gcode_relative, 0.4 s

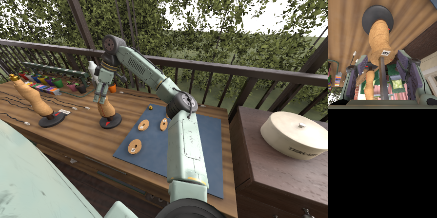R 462 556 186, -40 31 -86, -72 -69 9, 69. Base. Camera 228 44 506, 64 40 -66, 53 -85 0

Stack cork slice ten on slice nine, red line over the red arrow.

G91 G1 X19.4 Y-19.9 Z4.0
